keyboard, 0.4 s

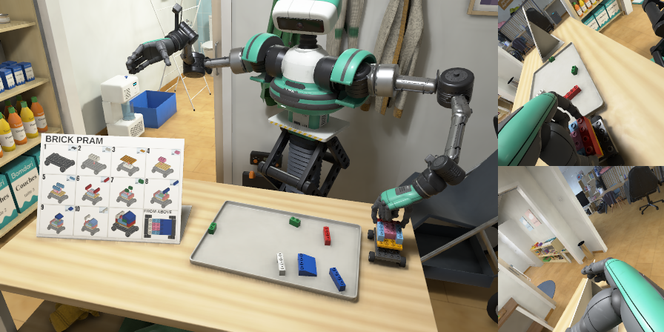R -300 296 1171, 6 34 -94, -100 3 -5, 96, tips 15 -12 123, 21 106 124, 4 106 125, -13 107 122, -28 104 102. L 406 654 871, -1 100 2, 97 1 -23, 40, tips 15 -7 124, 15 -79 125, 7 -45 63, -10 -43 56, -22 -42 51. Camera 732, 1 48 88, 100 -2 0

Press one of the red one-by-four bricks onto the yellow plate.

L> r4 x15 thumb -2 20 4 index -1 -16 4
